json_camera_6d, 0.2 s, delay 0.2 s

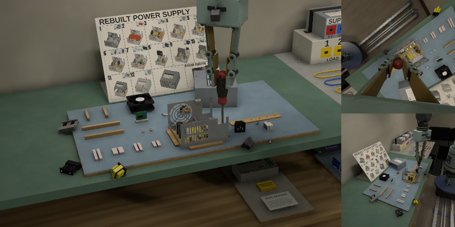R 145 -100 1501, 4 90 44, -89 -17 42, 30. Base. Camera 816, -3 -89 -46
{"arm": {"position": [0.145, -0.100, 1.501], "rotation": [-0.455, 0.408, -0.791, -0.890, -0.171, 0.423], "gripper": 0.030}, "base": [0.000, 0.000, 0.000]}

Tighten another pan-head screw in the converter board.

{"arm": {"position": [0.146, -0.099, 1.503], "rotation": [-0.907, 0.203, -0.369, -0.421, -0.397, 0.816], "gripper": 0.021}, "base": [0.000, 0.000, 0.000]}
